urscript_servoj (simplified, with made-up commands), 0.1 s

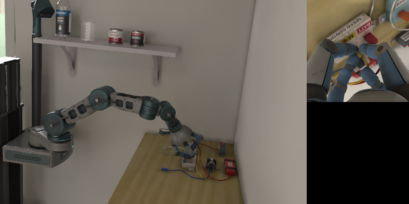R joints 40 -28 47 55 -38 45 2, 801 -77 56, 49 34 -81, 78 24 57, 20, tips 0 -18 158, 16 0 161, 0 21 124, -8 0 157. Torso joints 424. Base. Camera 801 -1598 678, -12 96 -25, 99 15 9
servoj([0.7041, -0.4937, 0.8242, 0.9523, -0.6559, 0.7856, 0.0404])
rq_move(224)
set_thumb([0.000, -0.018, 0.158])
set_index([0.016, 0.000, 0.161])
set_middle([0.000, 0.021, 0.124])
set_ring([-0.008, 0.000, 0.157])
set_torso([0.424])
set_base([0.000, 0.000, 0.0000])

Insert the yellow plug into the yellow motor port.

servoj([0.7064, -0.4965, 0.8274, 0.9583, -0.6492, 0.7845, 0.0349])
set_thumb([0.000, -0.018, 0.157])
set_index([-0.001, 0.000, 0.152])
set_middle([0.000, 0.020, 0.125])
set_ring([0.006, 0.000, 0.149])
set_base([0.000, 0.000, 0.0001])
